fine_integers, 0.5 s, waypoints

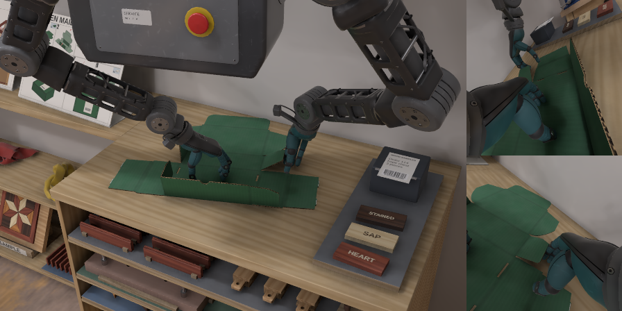R 383 -119 31, -29 17 -94, 95 16 -27, 52, tips 15 13 125, 20 80 126, 4 80 125, -12 81 122. L 290 75 17, -1 -1 -100, -50 87 0, 62, tips 15 -9 125, 21 -85 125, 4 -86 125, -12 -86 122. Base. Camera -904 -357 897, 81 24 -54, 28 -96 -2
38342,-11886,3097,-18437,-21067,938,5189,1504,1330,12453,2045,8019,12562,379,8018,12535,-1211,8130,12162,29017,7478,1744,8046,-30263,91,6206,1496,-858,12496,2089,-8532,12533,373,-8595,12527,-1240,-8582,12165,0,0,0

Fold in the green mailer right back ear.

37696,-5680,6823,-17864,-22174,1265,5328,1515,1315,12453,2080,8024,12565,376,8033,12538,-1218,8234,12158,28817,7647,317,8269,-30106,-114,6549,1517,-1451,12431,2086,-8617,12520,233,-10378,12703,-1237,-8601,12166,-10,-6,2
